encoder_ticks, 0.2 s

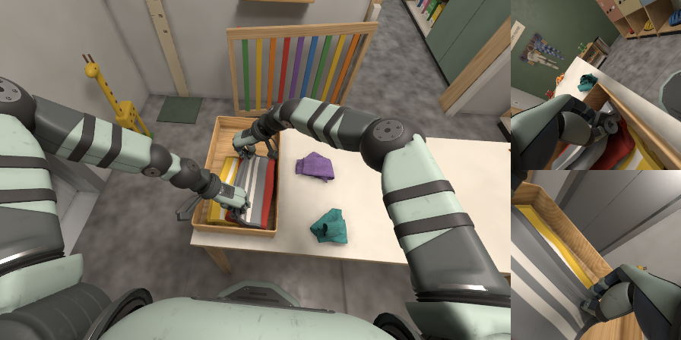R joints 92 1 58 57 24 -30 -99, 552 82 79, 0 1 -100, 7 100 1, 2, tips 14 24 105, 18 39 104, 4 39 105, -11 39 102. L joints 113 34 29 122 1 -6 -106, 361 80 78, 1 -7 -100, 1 100 -7, 6, tips 11 -32 104, 15 -50 104, 3 -50 105, -11 -44 102. Torso joints 748. Base. Head 5 58. Camera 124 7 686, 53 5 -85, 9 -100 0
3096,2055,2704,2698,2318,1707,927,2,14,24,105,18,39,104,4,39,105,-11,39,102,3337,2438,2380,3434,2057,1979,842,6,11,-32,104,15,-50,104,3,-50,105,-11,-44,102,748,0,0,2048,2105,2707

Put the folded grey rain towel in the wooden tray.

3081,2034,2698,2670,2312,1704,927,0,16,56,91,15,22,96,4,29,100,-11,38,102,3326,2446,2368,3428,2050,1977,824,0,16,-60,90,16,-36,98,4,-41,101,-10,-42,101,748,0,0,2048,2104,2707
